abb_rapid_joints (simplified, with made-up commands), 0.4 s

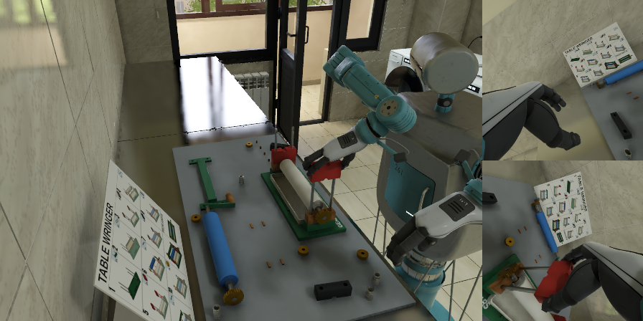R joints 139 -10 -98 88 89 -106 79, 447 30 225, 3 -51 -86, 100 0 3, 79, tips 15 1 126, 21 95 126, 4 95 126. L joints 126 88 -79 124 86 -81 53, 453 367 251, 17 -21 -96, -97 -20 -13, 60, tips 15 -9 125, 21 -84 126, 4 -84 126. Torso joints 238. Base. Camera 851 747 713, -20 -84 -50, -97 25 -2
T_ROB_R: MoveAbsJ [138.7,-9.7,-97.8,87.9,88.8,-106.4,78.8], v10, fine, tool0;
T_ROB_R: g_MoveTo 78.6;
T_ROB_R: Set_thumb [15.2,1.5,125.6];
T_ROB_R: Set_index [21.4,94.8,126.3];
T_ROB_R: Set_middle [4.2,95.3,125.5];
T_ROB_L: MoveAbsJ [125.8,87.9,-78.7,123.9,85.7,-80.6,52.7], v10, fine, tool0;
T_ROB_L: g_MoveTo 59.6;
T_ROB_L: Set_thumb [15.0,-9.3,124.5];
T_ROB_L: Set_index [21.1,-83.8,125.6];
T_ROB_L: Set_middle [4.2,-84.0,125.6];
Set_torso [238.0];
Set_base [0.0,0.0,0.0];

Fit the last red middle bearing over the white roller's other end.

T_ROB_R: MoveAbsJ [138.1,-9.9,-98.1,88.6,88.5,-106.2,79.8], v20, fine, tool0;
T_ROB_R: g_MoveTo 63.7;
T_ROB_R: Set_thumb [16.7,30.9,125.4];
T_ROB_R: Set_index [20.3,74.0,127.3];
T_ROB_R: Set_middle [4.2,82.9,124.6];
T_ROB_L: g_MoveTo 59.5;
T_ROB_L: Set_thumb [15.0,-9.4,124.5];
T_ROB_L: Set_middle [4.3,-84.0,125.7];
